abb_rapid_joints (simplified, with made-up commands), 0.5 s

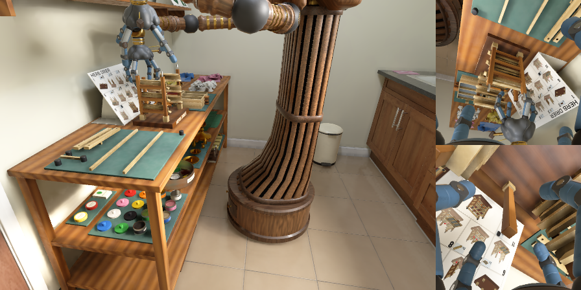R joints 8 86 -86 68 84 -92 -16, 775 81 1012, 0 0 -100, 24 97 0, 126, tips 0 -71 179, 68 0 179, 1 74 179, -69 0 179. L joints 67 90 -71 97 103 -98 -91, 674 405 1181, 5 -25 -97, 56 81 -18, 180, tips 0 100 179, 146 0 157, 0 -99 179, -145 0 158. Torso joints 334. Base. Camera 427 1475 1302, -3 -90 -44, -100 4 0
T_ROB_R: MoveAbsJ [7.7,86.0,-85.6,68.3,84.5,-92.5,-16.0], v10, fine, tool0;
T_ROB_R: g_MoveTo 125.8;
T_ROB_R: Set_thumb [0.0,-71.5,179.0];
T_ROB_R: Set_index [68.4,0.1,178.9];
T_ROB_R: Set_middle [0.5,73.9,178.6];
T_ROB_R: Set_ring [-68.7,0.1,179.0];
T_ROB_L: MoveAbsJ [66.5,89.9,-71.1,96.7,103.1,-98.2,-91.0], v10, fine, tool0;
T_ROB_L: g_MoveTo 179.7;
T_ROB_L: Set_thumb [0.0,99.9,179.0];
T_ROB_L: Set_index [146.2,-0.2,157.2];
T_ROB_L: Set_middle [0.1,-99.3,178.9];
T_ROB_L: Set_ring [-145.5,0.0,157.6];
Set_torso [334.3];
Set_base [0.0,0.0,0.0];

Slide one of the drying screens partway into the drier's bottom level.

T_ROB_R: MoveAbsJ [10.6,88.9,-83.7,83.6,88.1,-96.0,-3.6], v200, fine, tool0;
T_ROB_R: g_MoveTo 119.1;
T_ROB_R: Set_thumb [0.0,-68.8,179.1];
T_ROB_R: Set_index [68.2,0.1,178.9];
T_ROB_R: Set_middle [0.1,68.5,178.9];
T_ROB_R: Set_ring [-69.3,0.2,179.2];
T_ROB_L: MoveAbsJ [66.3,90.5,-70.6,96.2,103.6,-98.6,-91.0], v10, fine, tool0;
T_ROB_L: g_MoveTo 179.8;
T_ROB_L: Set_thumb [0.0,99.8,179.0];
T_ROB_L: Set_index [146.1,-0.2,157.3];
T_ROB_L: Set_middle [0.1,-99.7,178.8];
T_ROB_L: Set_ring [-145.5,0.0,157.5];
Set_torso [325.5];
